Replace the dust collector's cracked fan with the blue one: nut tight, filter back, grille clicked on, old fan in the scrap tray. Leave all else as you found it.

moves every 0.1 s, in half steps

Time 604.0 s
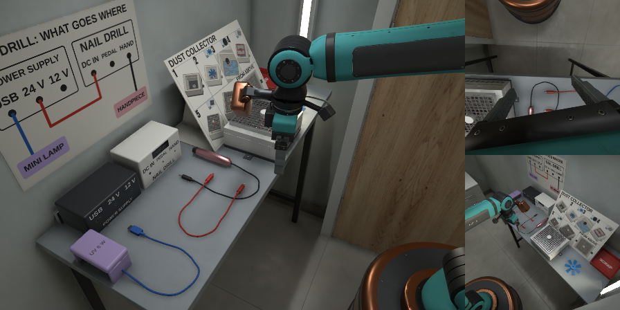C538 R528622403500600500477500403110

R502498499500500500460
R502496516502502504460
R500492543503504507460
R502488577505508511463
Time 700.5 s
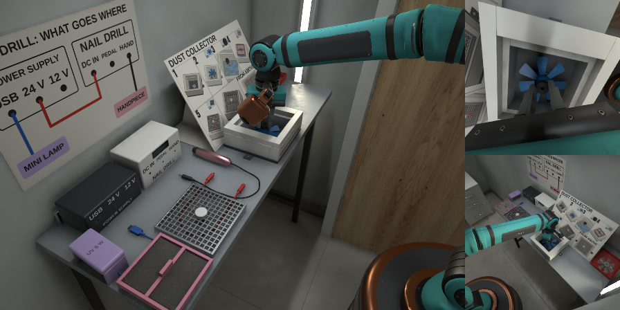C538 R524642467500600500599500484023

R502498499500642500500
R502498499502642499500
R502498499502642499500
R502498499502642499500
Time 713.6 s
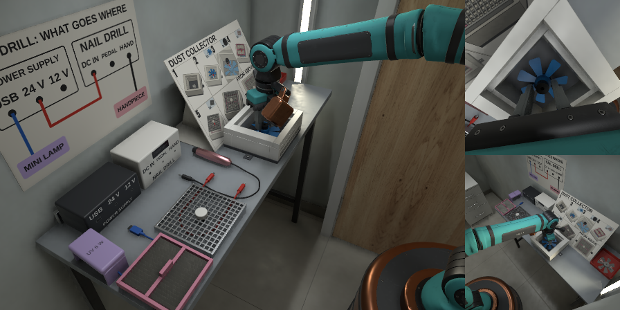C538 R524643467500600500586500550035

hold
hold
R501496497500508500465
R501496497500522500500
R501498497500560500500
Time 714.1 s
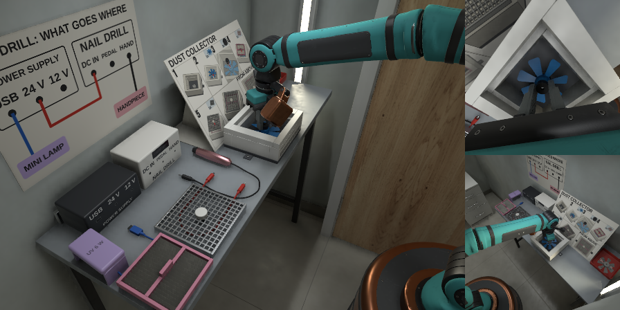C538 R524643467500600500588500547023

R501498497500600500500
R501498497500628500500
R501498497500638500500
R501498497500642500500
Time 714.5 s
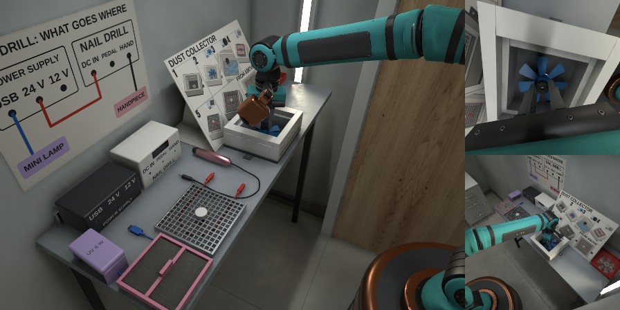C538 R524643467500600500599500484023

R501498497502642499500
R501498497502642499500
R501498497502642499500
R501498497500642500500
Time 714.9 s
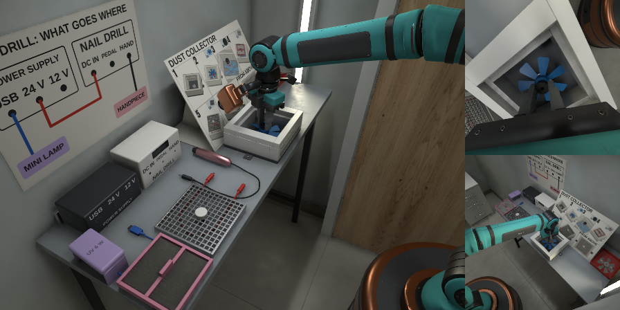C538 R524643467500600500554500416023

R501498497500642500500
R501498497500642500500
R501498497500642500500
R503498497500642500500
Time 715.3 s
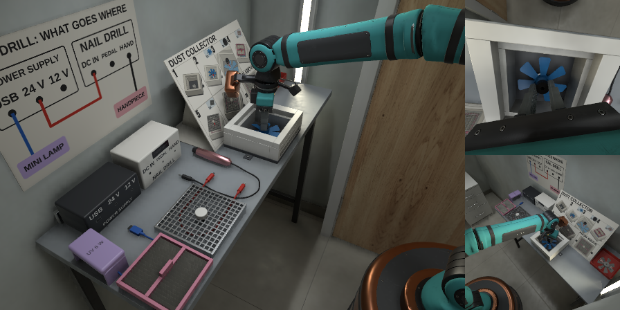C538 R524643467500600500474500403023

R503498497500642500500
R503498497500642500500
R501498497502642499500
R501498497499642498500
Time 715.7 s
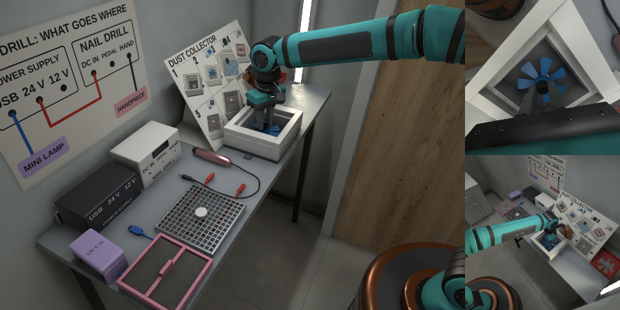C538 R524643467499600500411499455022

R501498497499642498500
R501498497499642498500
R501498497499640498500
R501498497499640498500
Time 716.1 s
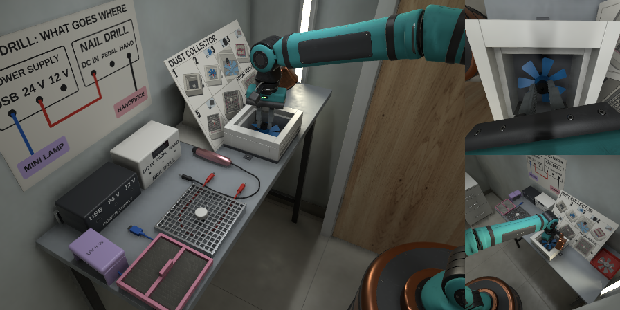C538 R524643467499600500407499536022

R501498497499642498500
R501498497499642498500
R501498497500642500500
R501498497500642500500
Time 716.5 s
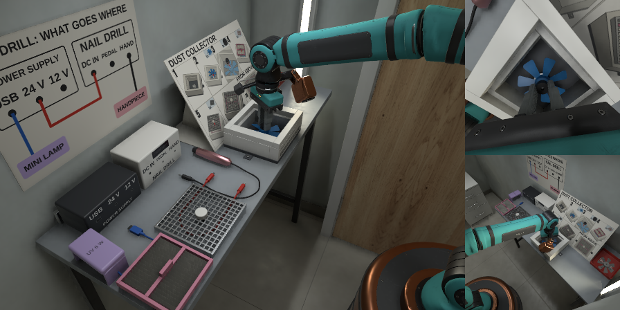C538 R524643467500600501463499593022

R501498497500634500500
R501498497500596500500
hold
R501498497498518501500
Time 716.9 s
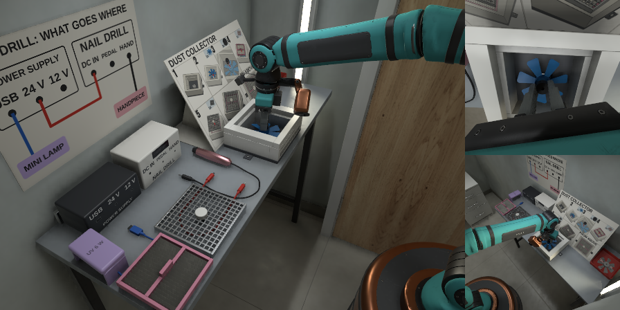C538 R524643467500600501524499597022

hold
hold
hold
R501498497500492500514
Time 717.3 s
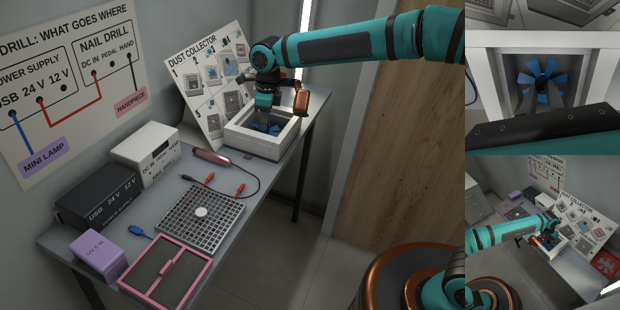C538 R524643467500600500526500597022

R501498497500478500513
R501498497500440500500
R501496497500400500500
R501496497500372500500
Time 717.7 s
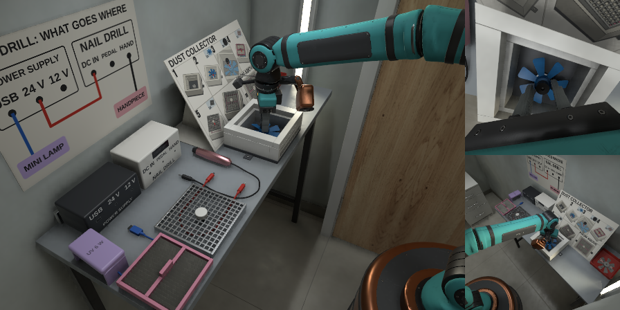C538 R524643467500600500488500599035

R501496497500362500500
R502498499500358500500
R502498499500358500500
R502496499500358500500
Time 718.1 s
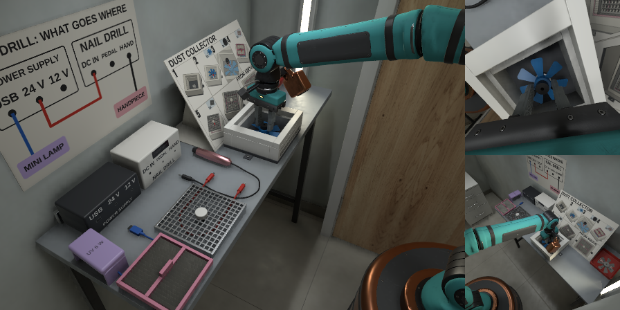C538 R524643467500600500418500558035

R501496497500358500500
R501496497501358502500
R501498497501358502500
R503498497501358502500
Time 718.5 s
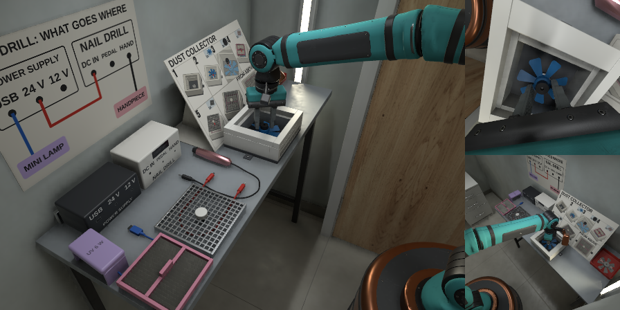C538 R524643467500600500402500478035

R503496497501358502500
R501496497501358502500
R502496499501358502500
R502498499500358500500
